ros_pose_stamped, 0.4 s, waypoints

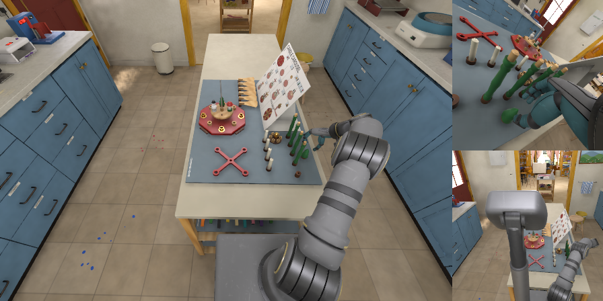R 543 -205 92, -7 10 -99, 78 63 1, 33, tips 13 16 105, 20 62 105, 5 62 105. Base. Head 0 52. Camera 16 158 722, 62 0 -78, 0 -100 0
pose: {position: {x: 0.5428, y: -0.2048, z: 0.0918}, orientation: {x: -0.430, y: -0.901, z: -0.029, w: 0.053}}
gripper: {position: 0.0334}
thumb: {thumb_x: 0.0127, thumb_y: 0.0164, thumb_z: 0.1045}
index: {index_x: 0.0200, index_y: 0.0624, index_z: 0.1053}
middle: {middle_x: 0.0051, middle_y: 0.0625, middle_z: 0.1052}
base: {forward: 0.0000, left: 0.0000, turn_left: 0.000}
head: {pan: 0.002, tilt: 0.901}

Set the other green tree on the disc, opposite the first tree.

pose: {position: {x: 0.5426, y: -0.2022, z: 0.0745}, orientation: {x: -0.430, y: -0.901, z: -0.024, w: 0.049}}
gripper: {position: 0.0335}
thumb: {thumb_x: 0.0126, thumb_y: 0.0180, thumb_z: 0.1045}
index: {index_x: 0.0200, index_y: 0.0608, index_z: 0.1053}
middle: {middle_x: 0.0051, middle_y: 0.0609, middle_z: 0.1052}
head: {pan: 0.000, tilt: 0.900}
